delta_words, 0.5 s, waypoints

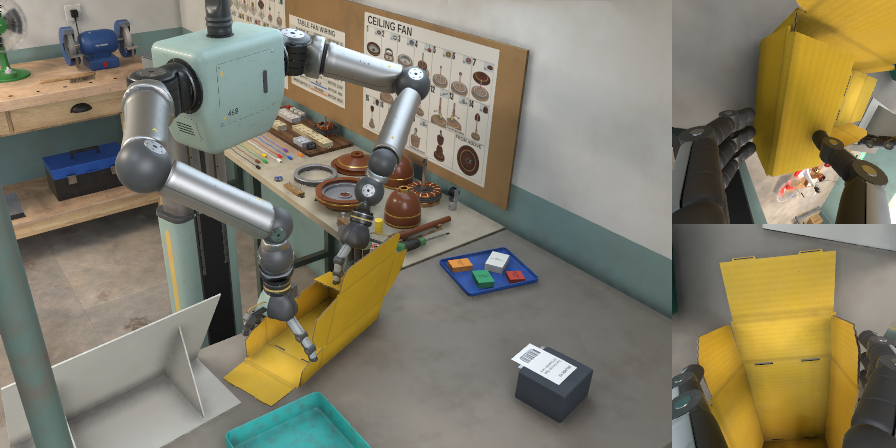R -131 965 1191, -1 100 1, -79 -1 62, 126, tips 0 -96 131, 23 86 139, 0 90 136, -23 92 135. L 18 951 1427, -27 85 -44, -45 -52 -72, 65, tips 0 42 144, 23 -40 147, 0 -41 147, -23 -41 147. Base. Camera 1834, 0 48 87, 100 0 0

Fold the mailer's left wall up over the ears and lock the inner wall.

R left 2 away 2 tipaway 1 tipleft 1t500510507i500497502m500497502r500496502 L down 1 tipaway 0 close 1t500499501i500500500m500500500 B500500500
